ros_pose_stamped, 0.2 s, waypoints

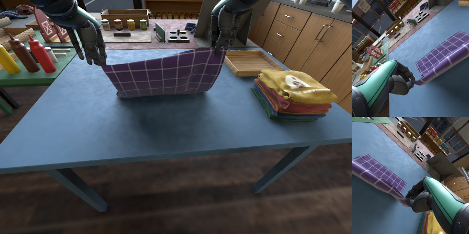R 619 -170 222, 1 0 -100, 100 9 1, 0, tips 14 43 122, 21 53 126, 4 53 125, -13 47 122, -28 49 110. L 610 149 194, 0 0 -100, -100 -5 0, 0, tips 15 -46 121, 22 -57 125, 4 -53 123, -12 -52 122, -28 -53 109. Base. Head -6 30. Camera 206 -10 376, 70 -9 -71, -10 -99 3
right_pose: {position: {x: 0.6187, y: -0.1696, z: 0.2224}, orientation: {x: 0.676, y: 0.737, z: 0.003, w: 0.004}}
right_gripper: {position: 0.0000}
right_thumb: {thumb_x: 0.0140, thumb_y: 0.0434, thumb_z: 0.1224}
right_index: {index_x: 0.0205, index_y: 0.0531, index_z: 0.1256}
right_middle: {middle_x: 0.0036, middle_y: 0.0530, middle_z: 0.1251}
right_ring: {ring_x: -0.0126, ring_y: 0.0466, ring_z: 0.1220}
right_little: {little_x: -0.0279, little_y: 0.0488, little_z: 0.1096}
left_pose: {position: {x: 0.6096, y: 0.1495, z: 0.1939}, orientation: {x: 0.723, y: -0.690, z: 0.001, w: 0.003}}
left_gripper: {position: 0.0000}
left_thumb: {thumb_x: 0.0151, thumb_y: -0.0462, thumb_z: 0.1214}
left_index: {index_x: 0.0216, index_y: -0.0565, index_z: 0.1253}
left_middle: {middle_x: 0.0038, middle_y: -0.0533, middle_z: 0.1233}
left_ring: {ring_x: -0.0121, ring_y: -0.0518, ring_z: 0.1216}
left_little: {little_x: -0.0276, little_y: -0.0534, little_z: 0.1092}
base: {forward: 0.0000, left: 0.0000, turn_left: 0.000}
head: {pan: -0.105, tilt: 0.521}

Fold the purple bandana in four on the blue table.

right_pose: {position: {x: 0.6154, y: -0.1696, z: 0.2118}, orientation: {x: 0.676, y: 0.736, z: 0.017, w: 0.016}}
right_gripper: {position: 0.0001}
right_thumb: {thumb_x: 0.0165, thumb_y: 0.0542, thumb_z: 0.1176}
right_index: {index_x: 0.0205, index_y: 0.0432, index_z: 0.1215}
right_middle: {middle_x: 0.0044, middle_y: 0.0487, middle_z: 0.1233}
left_pose: {position: {x: 0.6061, y: 0.1490, z: 0.1837}, orientation: {x: 0.725, y: -0.689, z: 0.014, w: -0.010}}
left_gripper: {position: 0.0006}
left_thumb: {thumb_x: 0.0166, thumb_y: -0.0550, thumb_z: 0.1177}
left_index: {index_x: 0.0202, index_y: -0.0484, index_z: 0.1221}
left_middle: {middle_x: 0.0039, middle_y: -0.0526, middle_z: 0.1230}
base: {forward: -0.0001, left: 0.0000, turn_left: 0.000}
